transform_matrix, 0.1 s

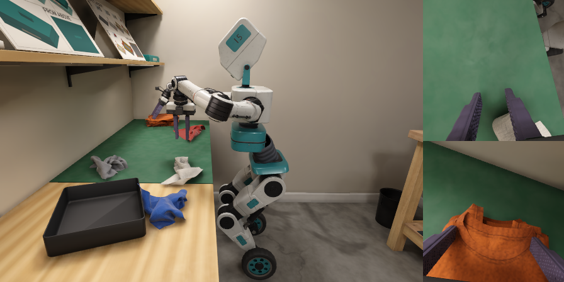R 726 -402 68, 50 18 -84, 34 -94 0, 125. L 380 255 112, 0 -10 -99, -100 4 0, 39. Base. Camera 172 1336 443, 6 -95 -31, -100 -7 2
right matrix: 0.794 0.339 0.505 0.726 0.286 -0.941 0.183 -0.402 0.537 -0.002 -0.844 0.068; gripper: 0.125
left matrix: -0.045 -0.999 -0.003 0.380 -0.994 0.045 -0.103 0.255 0.103 -0.002 -0.995 0.112; gripper: 0.039
base: 0.000 0.000 0.000

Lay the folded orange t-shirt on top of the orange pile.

right matrix: 0.794 0.339 0.504 0.726 0.285 -0.941 0.183 -0.402 0.536 -0.001 -0.844 0.072
left matrix: -0.044 -0.999 -0.004 0.380 -0.994 0.045 -0.103 0.255 0.103 -0.001 -0.995 0.112
